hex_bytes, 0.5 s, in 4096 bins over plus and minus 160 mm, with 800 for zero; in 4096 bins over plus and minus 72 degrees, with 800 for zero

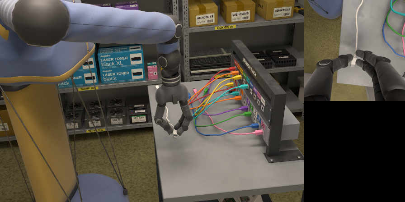R 29 704 1048, 2 100 -3, 98 -1 18, 6, tips 0 -15 175, 15 12 177, -15 14 178. Base. Camera 802, -3 49 87, 100 7 0

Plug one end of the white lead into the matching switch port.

888C5D6807B68174FCFF1800800800800800800800800800800800800
